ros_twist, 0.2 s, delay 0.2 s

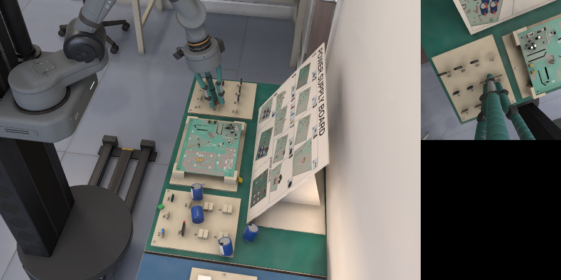R 513 183 826, 24 -3 -97, 36 -92 12, 21. Base. Camera 655 -861 1775, -10 67 -73, 99 15 0

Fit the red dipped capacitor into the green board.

twist: {linear: {x: 0.001, y: 0.000, z: -0.001}, angular: {x: 0.00, y: 0.00, z: 0.00}}
gripper: {position: 0.021}
cmd_vel: {linear: {x: 0.000, y: 0.000}, angular: {z: 0.00}}
